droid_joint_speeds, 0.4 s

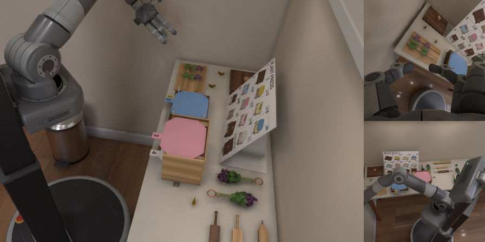R joints -18 57 29 80 127 -86 29, 711 231 203, 46 -54 -70, -37 -84 41, 32, tips 0 -35 159, 30 121 160, 0 20 160, -30 124 157. Torso joints 855. Base. Camera -111 -847 1006, 48 51 -71, 79 -61 9

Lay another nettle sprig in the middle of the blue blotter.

[0.21, 0.22, 0.06, -0.41, 0.20, 0.24, -0.02, 0.86, 0.000, 0.016, 0.000, 0.000, 0.000, 0.000, 0.000, 0.000, 0.000, 0.000, 0.000, 0.000, 0.000, 0.000, 0.000, 0.000]
